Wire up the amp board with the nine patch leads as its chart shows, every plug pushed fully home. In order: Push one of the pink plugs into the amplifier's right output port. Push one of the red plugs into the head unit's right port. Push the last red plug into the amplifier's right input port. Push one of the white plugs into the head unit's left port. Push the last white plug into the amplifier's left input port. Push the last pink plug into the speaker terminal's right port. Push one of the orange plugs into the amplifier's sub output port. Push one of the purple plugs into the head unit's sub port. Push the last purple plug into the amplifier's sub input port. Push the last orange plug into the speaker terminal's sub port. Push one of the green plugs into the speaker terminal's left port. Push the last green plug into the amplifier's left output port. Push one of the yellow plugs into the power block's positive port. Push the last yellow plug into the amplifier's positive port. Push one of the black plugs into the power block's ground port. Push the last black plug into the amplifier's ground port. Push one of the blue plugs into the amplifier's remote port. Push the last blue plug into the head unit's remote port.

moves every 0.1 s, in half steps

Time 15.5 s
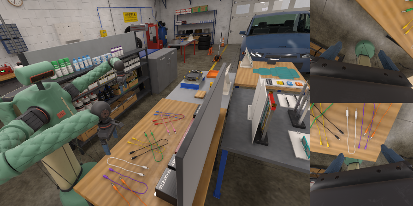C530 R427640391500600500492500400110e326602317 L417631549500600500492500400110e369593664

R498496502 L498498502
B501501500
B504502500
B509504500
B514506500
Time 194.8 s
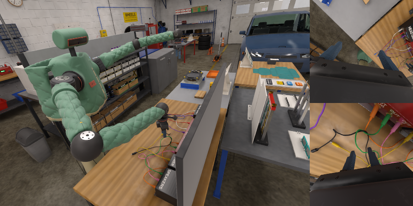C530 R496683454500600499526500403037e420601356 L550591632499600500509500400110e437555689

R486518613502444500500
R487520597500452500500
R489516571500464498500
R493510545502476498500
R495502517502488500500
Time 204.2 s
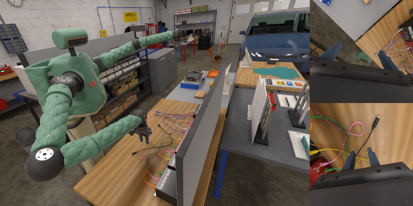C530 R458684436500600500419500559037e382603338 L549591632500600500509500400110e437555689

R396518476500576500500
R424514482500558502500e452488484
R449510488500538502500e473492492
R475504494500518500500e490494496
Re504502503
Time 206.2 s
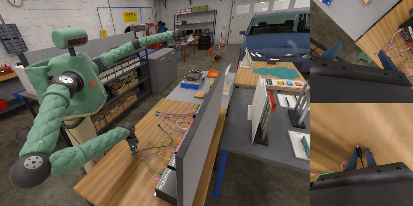C530 R440704434500600500462500593026e372608336 L549591632500600500509500400110e437555689

hold
hold
hold
hold
hold
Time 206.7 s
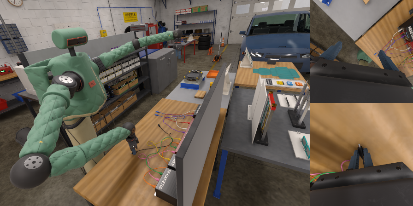C530 R440704434500600500462500593013e372608336 L549591632499600500509500400110e437555689

hold
hold
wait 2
R498482500
R498462500500498500500
R502432498500494500500
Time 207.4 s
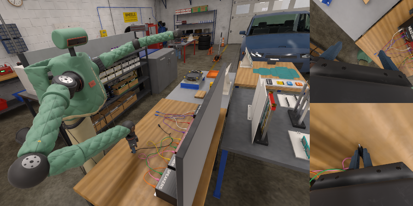C530 R440699434500600500461500592013e371607336 L550591632499600500509500400110e437555689

R509412493500484500500e501468494
R530422478500456500500e507464495
R550446465500428500500
R563474459500414502500
R565494458500410500500
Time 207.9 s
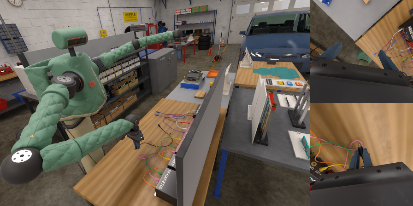C530 R452685427499600500419500559013e371599334 L549591632499600500509500400110e437555689

R567502458500408500500
R566500456500410500500
R563500457500408500500
R563500457500408498500e533500509
R565500458500408498500e537498510
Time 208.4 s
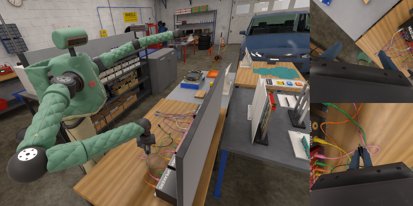C530 R470686415500600500402500480013e376599335 L549591632500600500509500400110e437555689

R565500458500410500500e537502510
R565504458500408500500e541504512
R568512456500410500500e546506515
R565528458500424498500
R561544461500442498500
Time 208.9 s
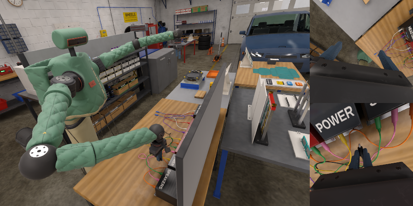C530 R487691404499600501443500418013e384599337 L550591632499600500509500400110e437555689

R542546474498466498500
R523536485
R507518495
R498504500500500500500
hold
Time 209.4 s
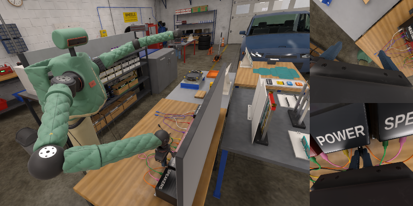C530 R492697401500600500451500413013e388602339 L549591632500600500509500400110e437555689

hold
hold
hold
hold
R500498502
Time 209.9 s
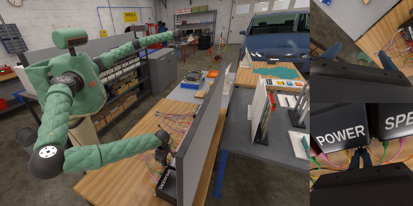C530 R492697401500600500451500413013e388602339 L550591632499600500509500400110e437555689

hold
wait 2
R498496498
R501494494
R505494493
R507496495
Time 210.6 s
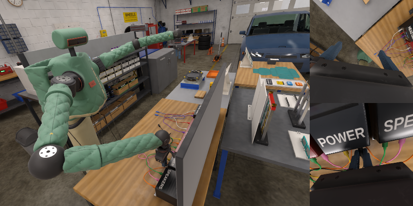C530 R493697400500600500451500413013e388602340 L549591632499600500509500400110e437555689

R509496495
R509496495
R509496493
R509496493
R511496492
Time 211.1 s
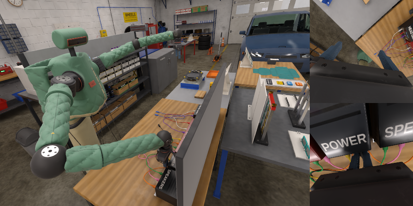C530 R495697399499600500451500413013e390602340 L549591632500600500509500400110e437555689

R514496490
R514496490
hold
hold
R503496496 L490506484500494500460
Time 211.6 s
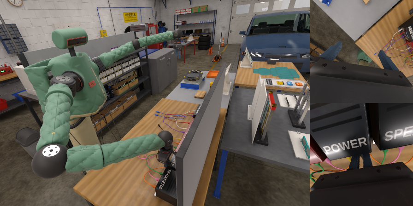C530 R496697399498600501451500413013e390602341 L549591632499600500509500400110e437555689

R498498500498500498513 L483520467500488500460
L470538443500480498460
R498494502 L461552423500472498460
R493482503 L453564410500466500460
R491462503500500498500 L448570403500462500471e527514480
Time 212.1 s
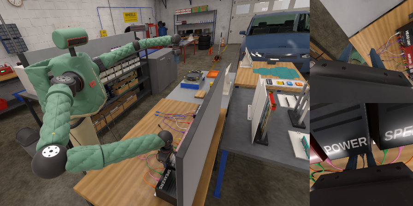C530 R496697399499600500451500413026e390602340 L544600619500600500526500403054e438558689

R486434500 L448570403500460500500
R478410497 L449572401498460500500
R462400484e466460483 L451572401498462500500
R445400473 L452572404498462500500
R431406463 L452570404500462502500e547518461
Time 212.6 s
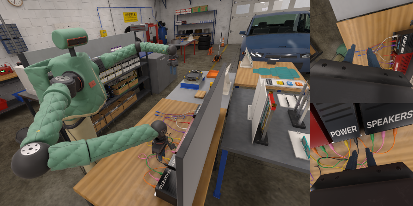C530 R488675396500600500451500413026e379593335 L530622591500600500561500421035e444562685

R422412455 L451572401500462502500e549514455
R420416453 L452570404498462500500
R420418453 L452570405498462500500
R420414453 L450574403500462500500
R422414453 L452572404500462500500e559526434
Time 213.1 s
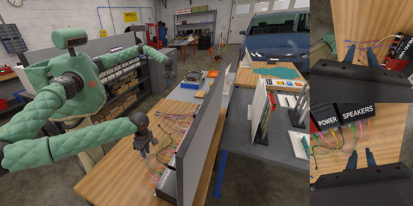C530 R468653383500600500451500413026e353584330 L517641565500600501584501446035e455567674

R426422456 L450572403498462500500e557528432
R435430462 L452570405498462500500e555532430
R451448474 L452572405500462500500
R468466485 L452570404500462498500
R485482494 L454570406498462498500
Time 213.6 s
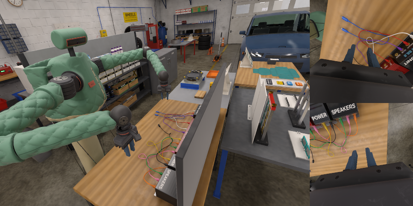C530 R453638375500600500451500413026e335579330 L504661538500600501598500479035e469575656

L454572406498462500500e550544413
L450574403498460500500
L450570405500462500500
L453564410500464500500
L458558419498468500500
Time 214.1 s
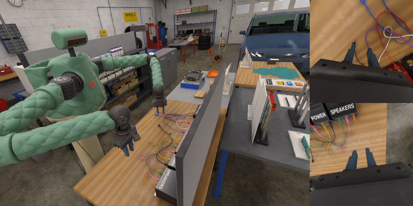C530 R453637374500600500451500413026e334579330 L492680513499600501599501513035e480587633

L467544438498476498500
L478530460498482498500
L488512484
hold
L498496502500500500500
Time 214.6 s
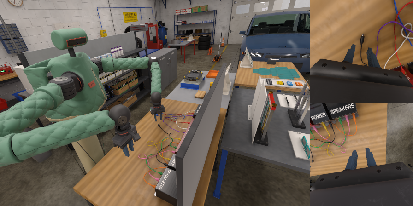C530 R453637374500600500451500413026e334579330 L487687503500600500596500527035e482594624

hold
hold
hold
L499498504
R497496504 L499498506
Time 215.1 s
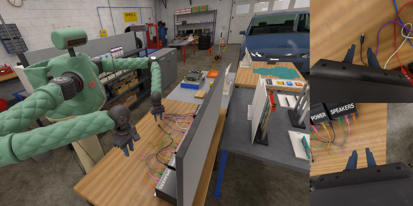C530 R453637374500600500451500413026e334579330 L487687503500600500596500527035e482594623

L499498506
hold
hold
hold
L498506502500498500500
L497518504500496500500
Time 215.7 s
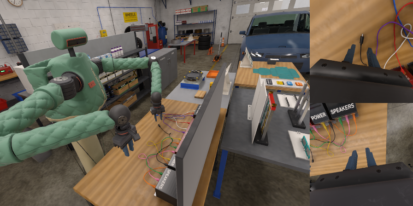C530 R453637374500600500451500413026e334579330 L488688503500600500596500527035e482594624

L497534506500492500500e500524488
L499548506500488500500e500530486
L499556504500490500500e500534484
L499556504500494500500
L498536502
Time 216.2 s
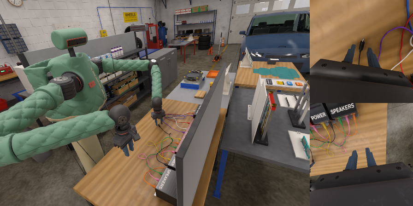C530 R453637374500600500451500413026e334579330 L488701504499600501594500534035e482601622

L498522502
L498510502
hold
hold
L498498502498500500464
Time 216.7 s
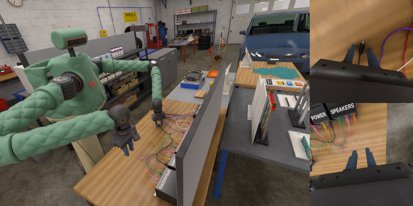C530 R453637374500600500451500413026e334579330 L488704504500600500594500534035e481603622

hold
hold
hold
hold
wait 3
L500478502
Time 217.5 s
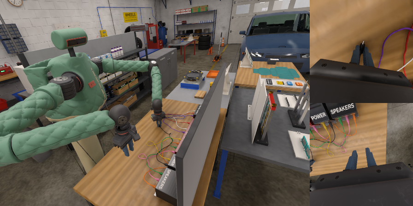C530 R453637374500600500451500413026e334579330 L487704504499600500594501534012e481603622

L500456502
L503424496500508500500
L508406489500522500500
L522418473500552500500e515448466
L537452457500580500500e519460444
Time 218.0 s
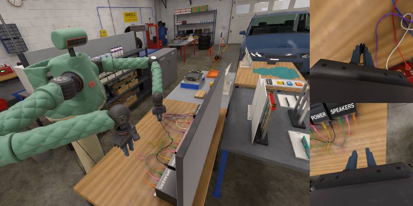C530 R453637374500600500451500413026e334579330 L491686500500600500600500509012e483593622

L545480446500594500500
L547494445500596500500
L545502446500596500500
L544500448498598500500
L544500450498598498500
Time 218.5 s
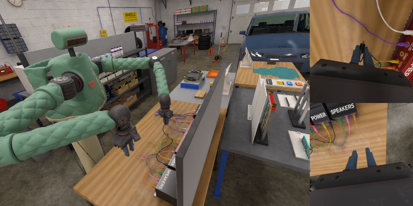C530 R453638374500600500451500413026e334579330 L502685486499600501576501435012e486590606

L544500448498596498500
L543500448498596500500e507504426
R498496502 L545500446500596500500e504510424
L547502447500596498500e502516423
L547508447498596500500e500520419
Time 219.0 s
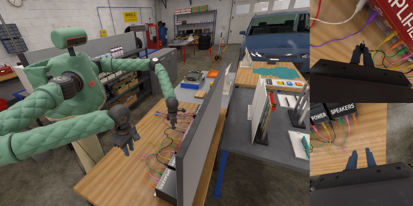C530 R453637374500600500451500413026e334578330 L516687470500600500490500401012e488590589

L548528451498584500500e496538422
L552540453498570498500e493546418
L537546469500538498500
L521538485500514498500
L509518497
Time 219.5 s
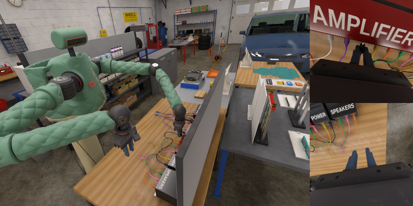C530 R453637374500600500451500413026e334579330 L526697461500600501451500413012e487598575

L502504502
hold
L498498502
hold
hold
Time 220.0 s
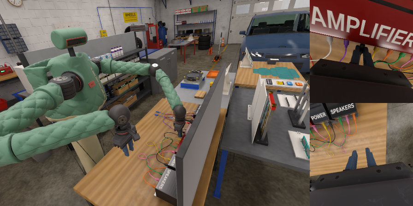C530 R453637374500600500451500413026e334579330 L526697461500600500451500413012e486599574

hold
L500496502
L502496500
L506496499
L507496497
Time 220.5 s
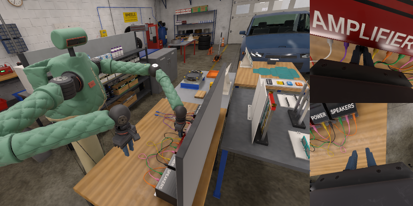C530 R453637374500600500451500413026e334579330 L528697461500600500451500413012e486599574

L507496497
L509496497
L509496495
L511496496
L511496494
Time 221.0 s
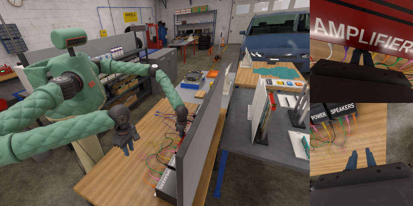C530 R453637374500600500451500413026e334579330 L529697460499600501451500413012e486599571

L513496492
L513498492
hold
hold
L502496498
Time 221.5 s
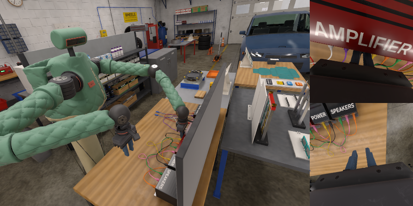C530 R453637374500600500451500413026e334579330 L530697459499600501451501413012e486600570

L498498502496500497514
hold
hold
hold
L495488503
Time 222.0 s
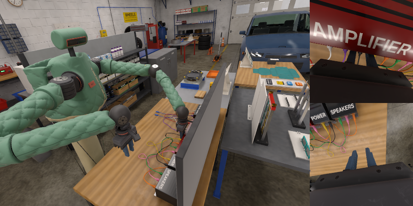C530 R453637374500600500451500413026e334579330 L530698459500600500451500413026e486600571

L495474505500500500500
L493456509500498500500
L482430522500484500500
L471416540500466500510
L461432567500438500500
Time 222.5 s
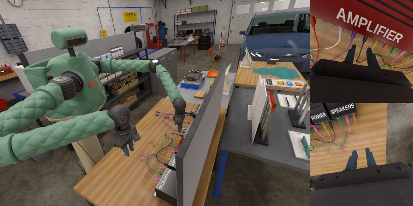C530 R453637374500600500451500413026e334579330 L526683465500600500467500406036e488591579

L452466588500414500500
L446488599500402502500
L446496597500402502500e495490582
L448500599502400502500
L446500597502400500500
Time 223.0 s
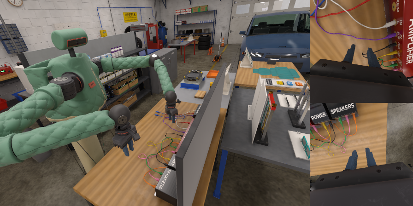C530 R453637374500600500451500413026e334580330 L513681489500600500551500414036e487585604

L446500599500398500500
L446502597500400502500
L446506601500398502500
L446508597500402500500
L446510599502400500500e469512584
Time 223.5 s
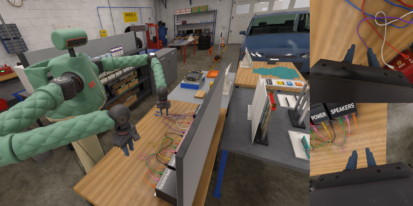C530 R453637374500600500451500413026e334580330 L499682515501600500599499488036e480586631

Re516498499 L446510597502400502500e467512582
L448512597500400502500e460516585
L449516595500404500500e457526582
L451510594500404500500e453520582
L453514582500414500500e457520566
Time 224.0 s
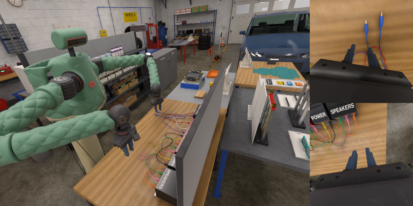C530 R453637374500600500451500413026e334579330 L487686539500600499572500569036e469589655

L464512565502434500500
L477508541502458500500
L489504521500478500500
hold
hold
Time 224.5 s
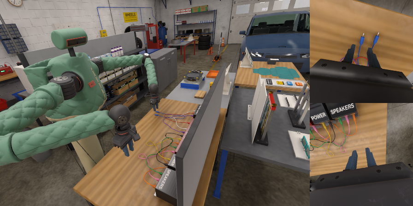C530 R453637374500600500451500413026e334579330 L483688546500600500551500586036e463592665

hold
L497504504500500500497
L497516506
L497534506500502500500
L499548504
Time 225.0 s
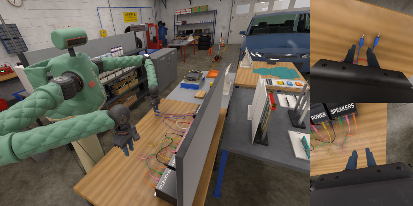C530 R453637374500600500451500413026e334579330 L482693547500600500551500586033e462594664

L500554502
L498554502e509526481
L498540502e509518483
L498524502e506516487
hold
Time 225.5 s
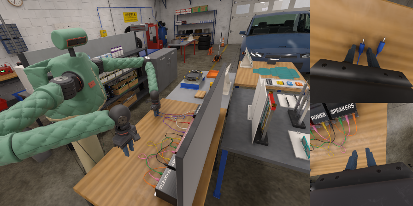C530 R453637374500600500451500413026e334579330 L483704547500600500552500586033e463600662

hold
L500498502500500500467
hold
L498498502
hold
hold
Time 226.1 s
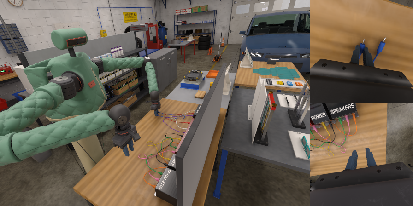C530 R453637374500600500451500413026e334579330 L483704547500600500552500586012e463600662

hold
L498478502
L500452502
L502416502500504500500
L504386501500508502500e503440505
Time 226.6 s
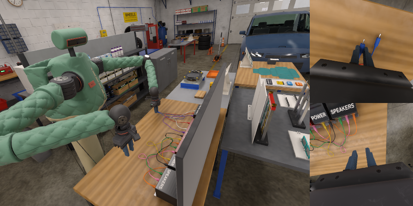C530 R453637374500600500451500413026e334579330 L483692547500600500553500585012e463596664

L512362498501518504500e509422497
Re514502500 L521354497503528505500e509420493
Re514504500 L527348496505534505500e510422487
L529350496507536507500e511424483
Re516504499 L529348494507538507500e512424478
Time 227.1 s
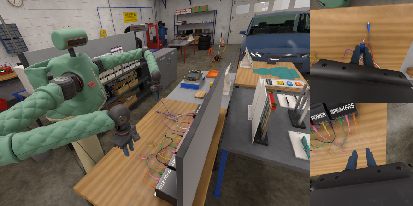C530 R453638374500600500451500413026e334580330 L490654546496600504574500567012e463575664

L529348494505538507500e510424477
L531344495505540505500
L529350498508540503500
L529348496508538503500
L531350497508538503500e510432461
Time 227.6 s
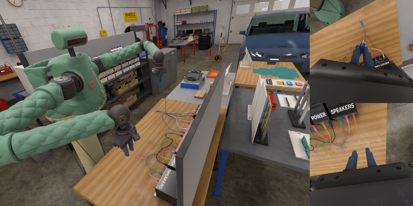C530 R453637374500600500451500413026e334579330 L498615544495599512593500538012e464556659

L529358496508536503500e508432461
L527370498506532501500e506440462
L522390499506528501500e508456465
L518406499506524501500e502442464
L516420500504520501500e495432465
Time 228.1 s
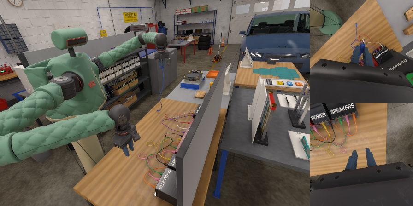C530 R453637374500600500451500413026e334579330 L505585543498598518599500512012e463539653

L512428500504518501500e495440469
L512430500504516501500e491436468
L512434500504516499500e489440468
L512432500502516498500e488446470
L512434500502516498500e487444470
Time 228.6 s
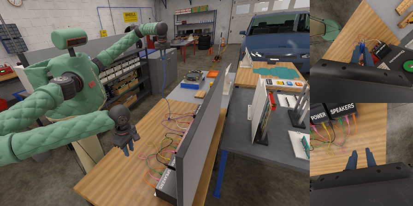C530 R453637374500600500451500413026e334579330 L509568542501598521600500497012e459522647

L514430500502516498500e483436465
L512432500504518499500e480434462
L512430502504518501500e485448463
L514424502504520499500e484446461
L521412507504526499500e474438460
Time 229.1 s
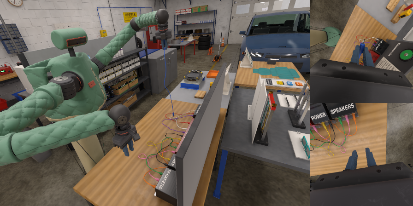C530 R453637374500600500451500413026e334579330 L513549541505597524598500479012e452505641

L525406522509536497500e463430464
L527440563513550494500e465464507
L526488605518560491500e471506558
L519548626516554490500e480546590
L513580623514546490500e481560594
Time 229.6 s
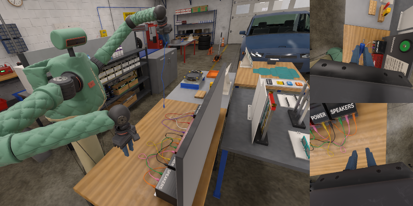C530 R453637374500600500451500413026e334579330 L520546562524592530579500439012e441500651

L509606601509544491500e488570587
L506612566507544495500e502584575
L505618509502546498500e526582542
L505626456497548504500e545572507
L503620413495546509500e561552471
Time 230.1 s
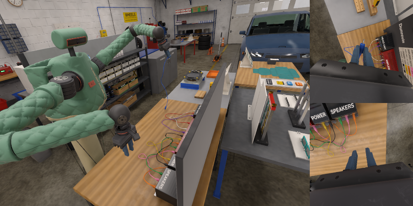C530 R453637374500600500451500413026e334579330 L522577567536591520547501412012e442519668

L502612393492542513500e571544448
L501606387492540515500e577542435
L499604391494538515500e578548429
L498608396496538516500e578554425
L497612400495538517500e577562421
